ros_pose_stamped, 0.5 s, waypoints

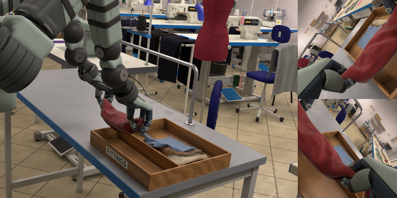R 476 -102 933, 2 0 -100, 100 4 2, 0, tips 13 35 103, 18 48 105, 3 48 105, -11 44 102. L 478 97 936, 2 -1 -100, -100 4 -2, 0, tips 13 -35 104, 17 -47 106, 3 -47 105, -11 -42 102. Base. Camera -150 -946 1354, 59 75 -30, 80 -59 9
right_pose: {position: {x: 0.4755, y: -0.1016, z: 0.9325}, orientation: {x: 0.693, y: 0.721, z: 0.006, w: 0.009}}
right_gripper: {position: 0.0001}
right_thumb: {thumb_x: 0.0131, thumb_y: 0.0352, thumb_z: 0.1027}
right_index: {index_x: 0.0177, index_y: 0.0477, index_z: 0.1050}
right_middle: {middle_x: 0.0031, middle_y: 0.0479, middle_z: 0.1045}
right_ring: {ring_x: -0.0109, ring_y: 0.0440, ring_z: 0.1025}
left_pose: {position: {x: 0.4783, y: 0.0971, z: 0.9358}, orientation: {x: -0.691, y: 0.723, z: -0.008, w: 0.004}}
left_gripper: {position: 0.0000}
left_thumb: {thumb_x: 0.0133, thumb_y: -0.0351, thumb_z: 0.1035}
left_index: {index_x: 0.0174, index_y: -0.0475, index_z: 0.1055}
left_middle: {middle_x: 0.0030, middle_y: -0.0466, middle_z: 0.1051}
left_ring: {ring_x: -0.0107, ring_y: -0.0418, ring_z: 0.1023}
base: {forward: 0.0000, left: 0.0000, turn_left: 0.000}

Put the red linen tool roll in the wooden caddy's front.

right_pose: {position: {x: 0.4755, y: -0.1015, z: 0.9327}, orientation: {x: 0.693, y: 0.721, z: 0.006, w: 0.009}}
right_gripper: {position: 0.0000}
right_thumb: {thumb_x: 0.0143, thumb_y: 0.0437, thumb_z: 0.0999}
right_index: {index_x: 0.0169, index_y: 0.0417, index_z: 0.1024}
right_middle: {middle_x: 0.0033, middle_y: 0.0455, middle_z: 0.1036}
right_ring: {ring_x: -0.0109, ring_y: 0.0439, ring_z: 0.1025}
left_pose: {position: {x: 0.4782, y: 0.0972, z: 0.9359}, orientation: {x: -0.691, y: 0.723, z: -0.008, w: 0.004}}
left_thumb: {thumb_x: 0.0143, thumb_y: -0.0462, thumb_z: 0.0993}
left_index: {index_x: 0.0175, index_y: -0.0395, index_z: 0.1030}
left_middle: {middle_x: 0.0032, middle_y: -0.0437, middle_z: 0.1038}
left_ring: {ring_x: -0.0108, ring_y: -0.0426, ring_z: 0.1023}
base: {forward: 0.0000, left: -0.0110, turn_left: 0.000}
